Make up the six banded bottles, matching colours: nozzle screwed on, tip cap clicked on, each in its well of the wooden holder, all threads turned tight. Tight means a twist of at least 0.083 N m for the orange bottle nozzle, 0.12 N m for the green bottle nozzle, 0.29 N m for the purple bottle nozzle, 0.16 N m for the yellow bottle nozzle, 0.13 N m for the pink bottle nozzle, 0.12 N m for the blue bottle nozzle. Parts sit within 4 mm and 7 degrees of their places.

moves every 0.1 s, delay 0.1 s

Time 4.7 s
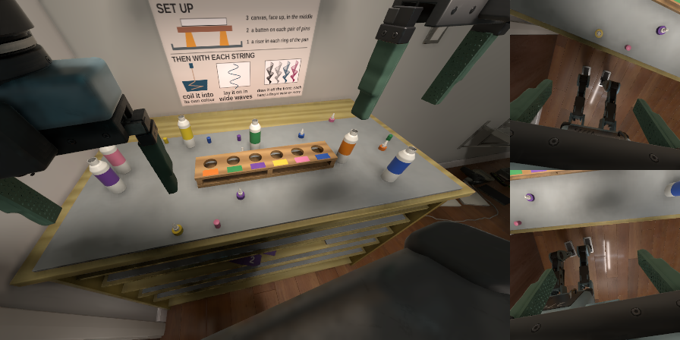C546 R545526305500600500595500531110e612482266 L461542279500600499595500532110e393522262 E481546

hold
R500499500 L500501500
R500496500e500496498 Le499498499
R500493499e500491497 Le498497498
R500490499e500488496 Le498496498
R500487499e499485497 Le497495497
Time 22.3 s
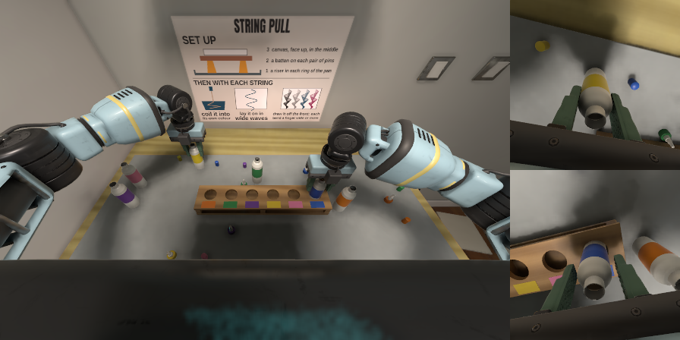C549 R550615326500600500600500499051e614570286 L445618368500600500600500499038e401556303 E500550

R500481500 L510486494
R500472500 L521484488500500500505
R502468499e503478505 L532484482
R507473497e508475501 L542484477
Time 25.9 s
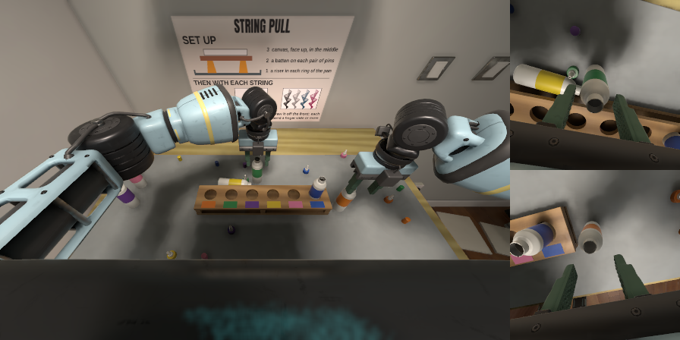C549 R572602315500600500600500499051e632558268 L503613349500600500600500499051e435555310 E500550

L500511500
L500506500
hold
L500501500
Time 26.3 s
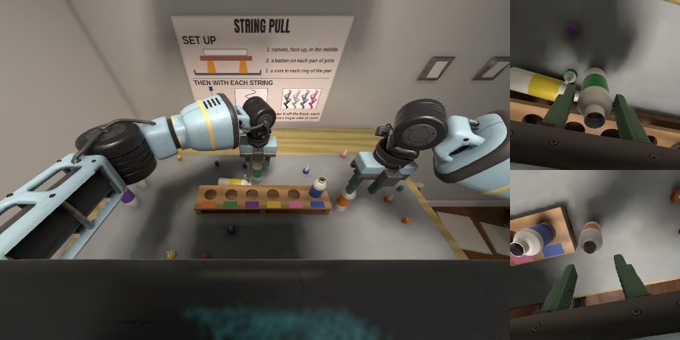C549 R572602315500600500600500499051e632558268 L503618349500600500600500499051e436558310 E500550

L500500500500500500496
hold
L500499500500500500496
hold
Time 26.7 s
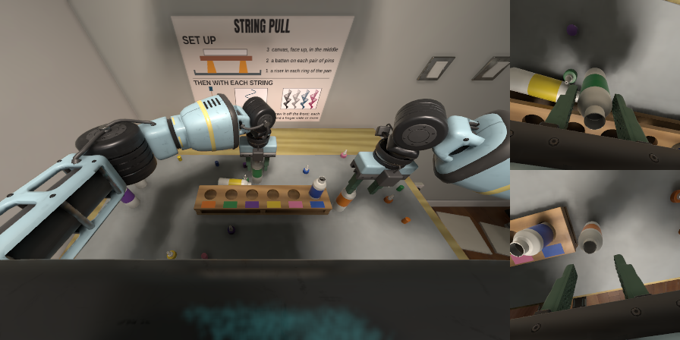C549 R572602315500600500600500499051e632558268 L503618349500600500600500499043e436558310 E500550

L500500500500500500496
hold
L500500500500500500496
hold
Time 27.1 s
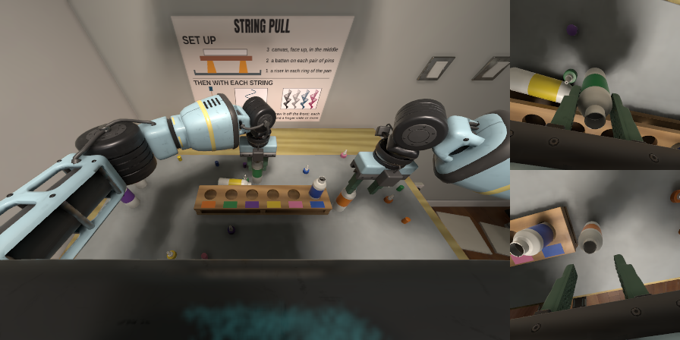C549 R572602315500600500600500499051e632558268 L503618349500600500600500499038e436558310 E500550

L500499500
L500492500
L499484499500500500496
L498474497
L495469494500500500505
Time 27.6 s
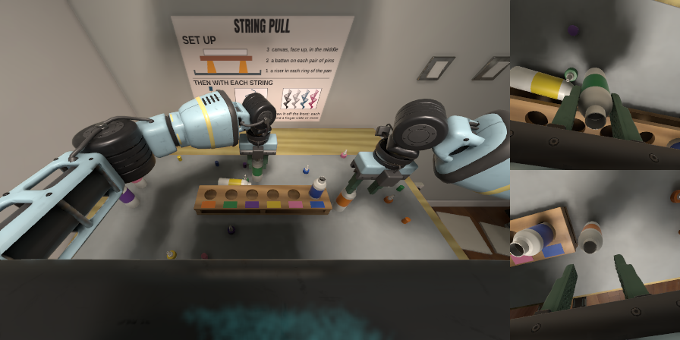C549 R572602315500600500600500499051e632558268 L503614349500600500600500499038e435556310 E500550

L487473486
L477483475
L469493467499500500500
L466497463
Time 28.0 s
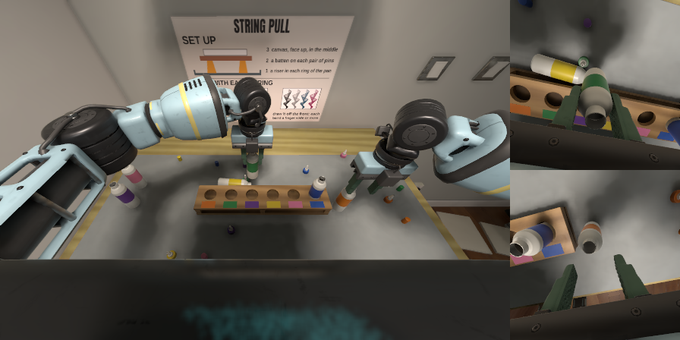C549 R572602315500600500600500499051e632558268 L497604343500600501600500499038e426551310 E500550

L469500465
L475501471
L482501480
L489500488
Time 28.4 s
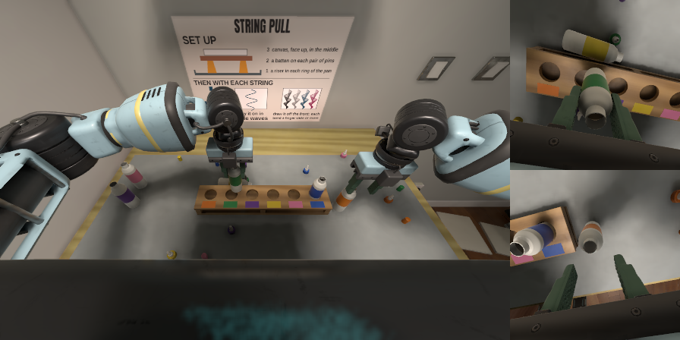C549 R572602315500600500600500499051e632558268 L484603329500600501600500499038e409552306 E500550

L495500495
hold
L500501500
hold
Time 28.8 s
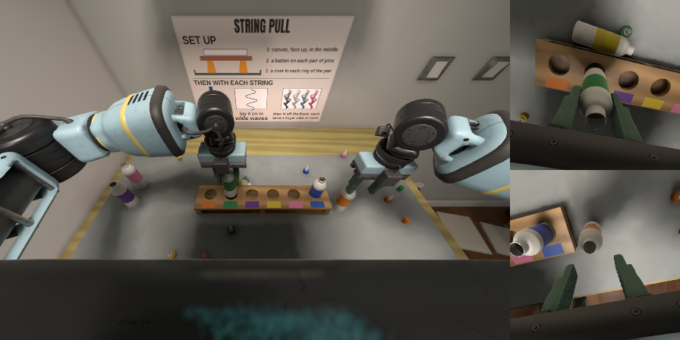C549 R572602315500600500600500499051e632558268 L481603326500600500600500499038e406552305 E500550

L500500500
hold
L500502501
L499506502
L499509502
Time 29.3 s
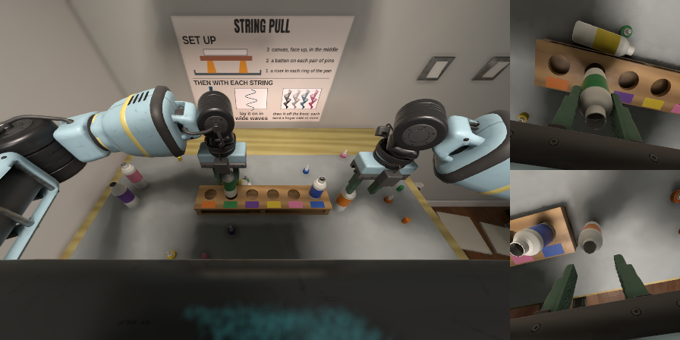C549 R572602315500600500600500499051e632558268 L481603326500600500600500499038e406552305 E500550

L500511501
L500515500
L500518500
L500518500
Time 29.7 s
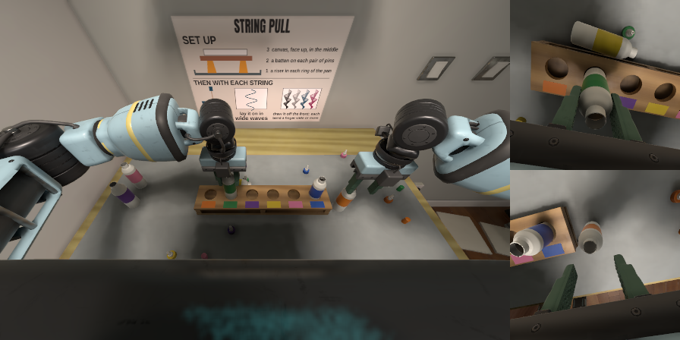C549 R572602315500600500600500499051e632558268 L481608326500600500600500499038e406555305 E500550

L500514500
L500508500
L500503500
hold
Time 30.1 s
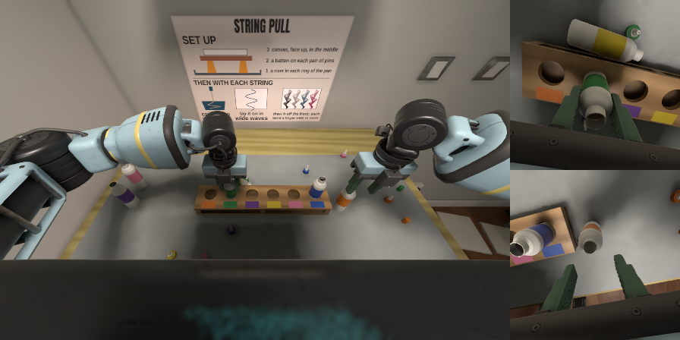C549 R572602315500600500600500499051e632558268 L481614326500600500600500499038e406558304 E500550

hold
L500501500500500500513
hold
hold
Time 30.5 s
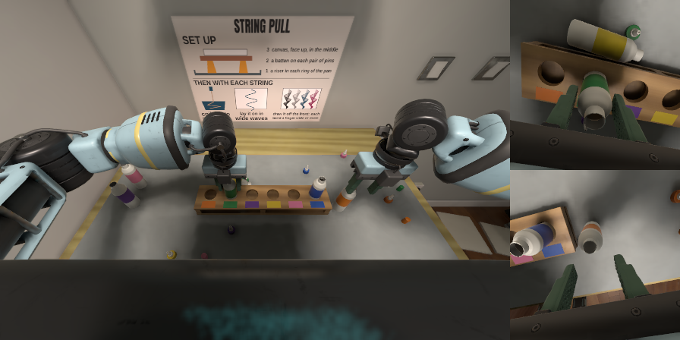C549 R572602315500600500600500499051e632558268 L481614326500600500600500499051e406558304 E500550

hold
L500498500
L500490500
L500480500
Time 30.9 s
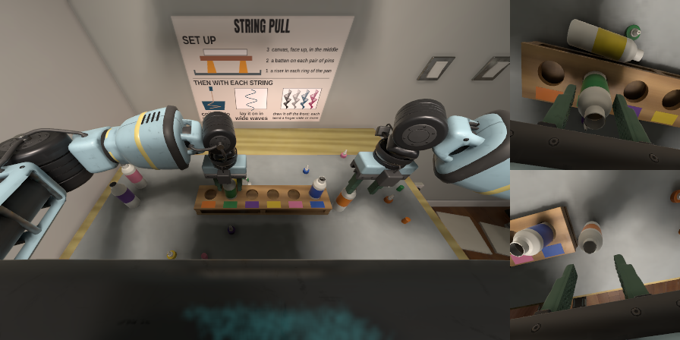C549 R572602315500600500600500499051e632558268 L481614326500600500600500499051e406558304 E500550

L500470500
L500466500
L500471500
L500481500
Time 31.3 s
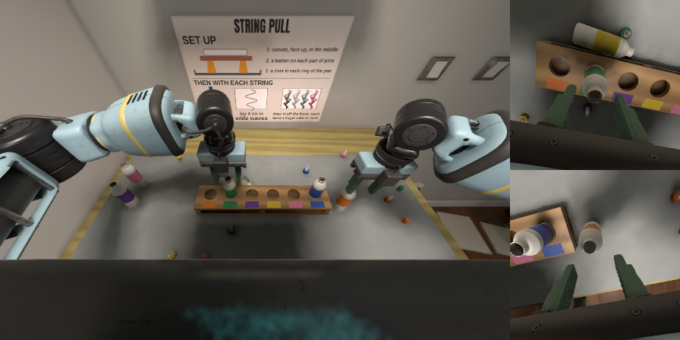C549 R572602315500600500600500499051e632558268 L481601326500600500600500499051e405552305 E500550

L501490500
hold
hold
hold
B504500500
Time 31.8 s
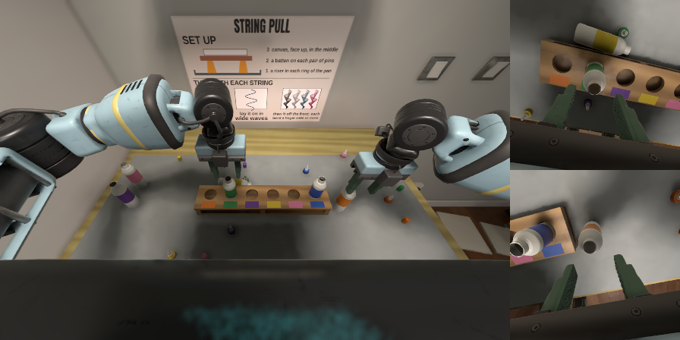C549 R572602315500600500600500499051e632558268 L481597326500600500600500499051e406549305 E500550

B511500500
L500501502 B516501500
B512501500
hold
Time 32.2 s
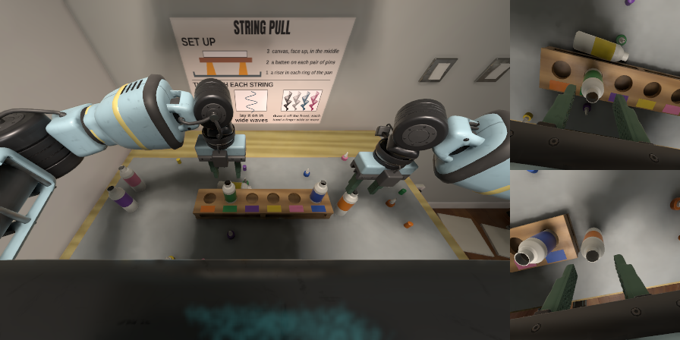C549 R572602315500600500600500499051e632558267 L481597326500600500600500499051e406549304 E500550

hold
hold
hold
hold
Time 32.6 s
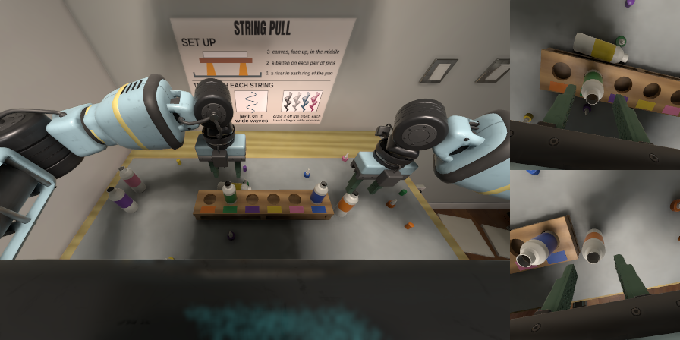C549 R572602316500600500600500499051e632558269 L481597327500600501600500499051e406550306 E500550

hold
hold
hold
hold
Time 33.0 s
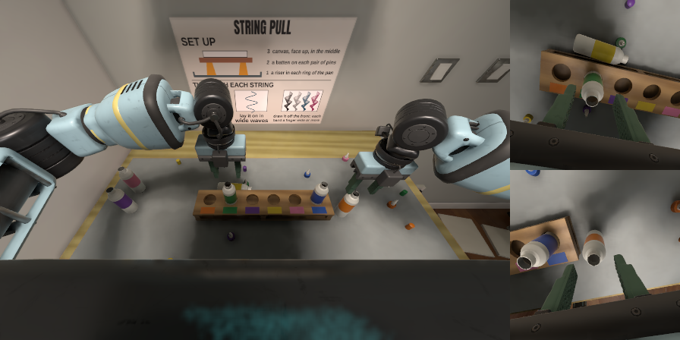C549 R572602315500600500600500499051e632558269 L481597326500600500600500499051e406550306 E500550

R499508501
R499517501
R499526500
R499530500
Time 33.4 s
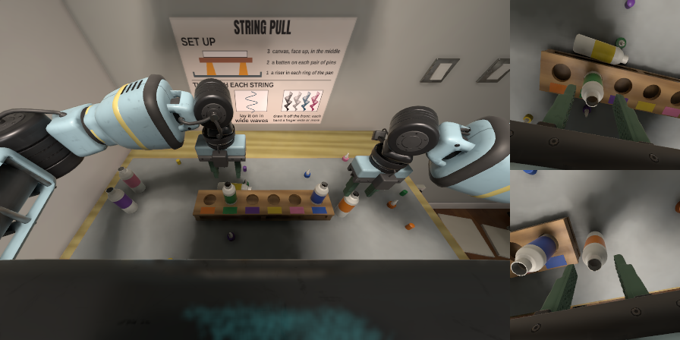C549 R572607316500600500600500499051e632559268 L481597326500600500600500499051e406550305 E500550

R499527500
R500520501
R500513501
R500507500500500500496
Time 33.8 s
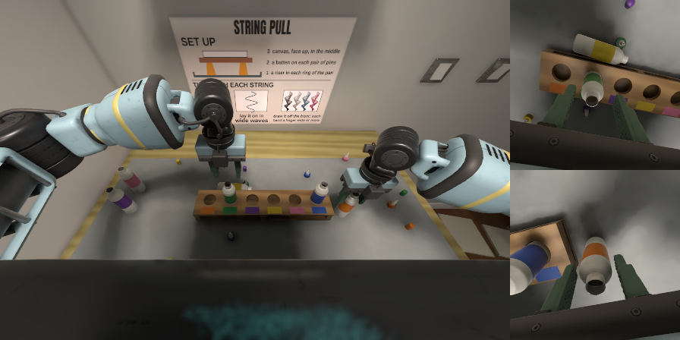C549 R572617316500600500600500499051e632563267 L481597326500600500600500499051e406550305 E500550

hold
R500500500500500500496
R500500500500500500496
hold
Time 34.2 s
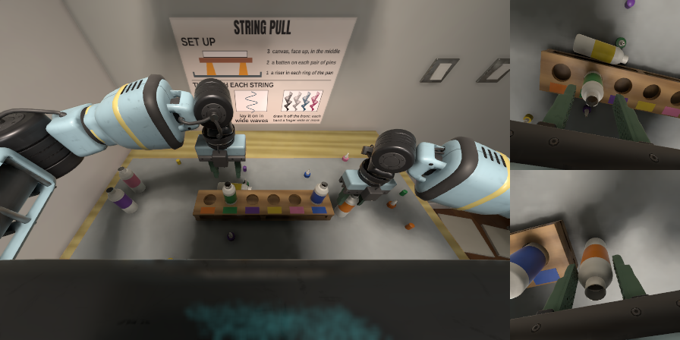C549 R572618316500600500600500499043e631564267 L481597326500600500600500499051e406549305 E500550

R500500500500500500496
hold
R500500500500500500496
hold
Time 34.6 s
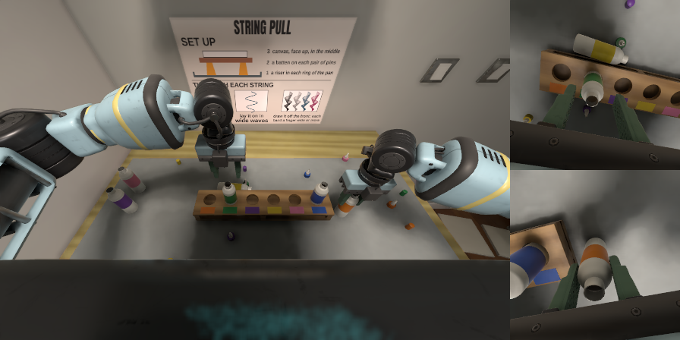C549 R572618316500600500600500499038e631564267 L481597326500600500600500499051e406550305 E500550

R500500500500500500496
R500498500 L499500501
R499492500 L495502505500499500500
R498483499 L489505511500498500500
R494470497500500500505 L482509519500497500500
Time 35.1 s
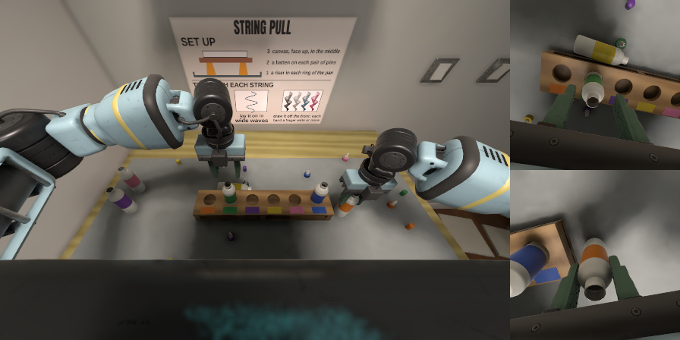C549 R571617316500600500600500499038e631564267 L480598327500600500600500500051e405550305 E500550

R488460495 L475511526500496500500
R479453492 L468514534500495500500
R471452490e486483526 L463516539500494500500
R467456489e484473528 L461517541500494500500
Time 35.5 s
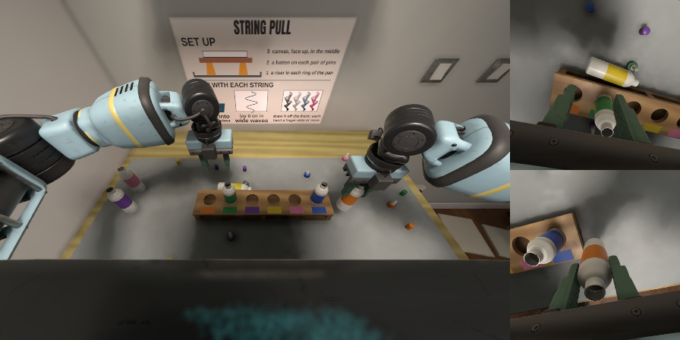C549 R566601314500600500600500498038e630560272 L470602338500600500600500506051e400552303 E500550

R466464488e483468526 L461517541500494500500
R463480487e478478526 L461517541501494500500
R458497487 L463517539501494500500
R450507486e465495532 L468515535501495500500
